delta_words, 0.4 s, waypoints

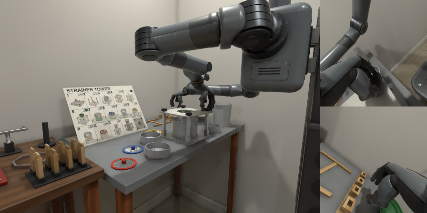R 114 206 1359, -16 97 18, -69 -24 68, 38, tips 16 20 123, 26 74 125, 6 74 125, -13 40 66. L 241 154 951, -2 100 -4, -79 -4 -62, 36, tips 16 -21 123, 26 -73 125, 6 -73 125, -13 -41 66. Base. Camera 312, 0 15 99, 100 0 0

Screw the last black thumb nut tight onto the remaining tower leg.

R right 0 close 1t500500500i500500500m500500500r500500499 L right 1 tipaway 1 ccw 42 tipleft 1 open 1t500500500i500500500m500500500r500500500 B500500500
